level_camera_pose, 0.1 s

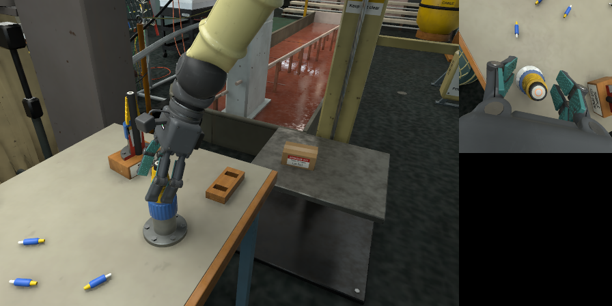R -131 375 483, -39 91 -17, -40 0 92, 75. Camera 513, 2 53 85, 100 -4 0
R467594371461591483460500592075

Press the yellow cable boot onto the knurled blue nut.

R467593371461591483460500592075
